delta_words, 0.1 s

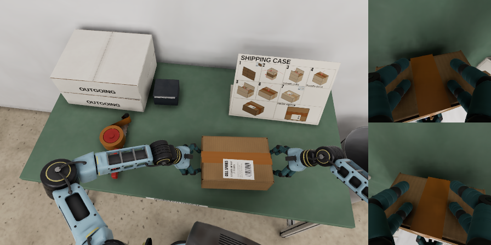R 339 960 375, -51 83 24, -3 26 -97, 57, tips 19 -37 131, 19 37 131, -19 39 131, -19 -35 131. L 18 961 385, 52 83 20, 3 -25 97, 58, tips 19 37 131, 19 -37 131, -19 -38 131, -19 36 131. Base. Camera 1062, -2 86 51, 100 2 0

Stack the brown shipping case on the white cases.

R left 30 up 43 away 15 tipleft 1 open 1t500500500i500500500m500497501r500497501 L left 12 up 44 away 12 tipright 1 open 1t500501500i500500500m500501501r500501500 B500500500
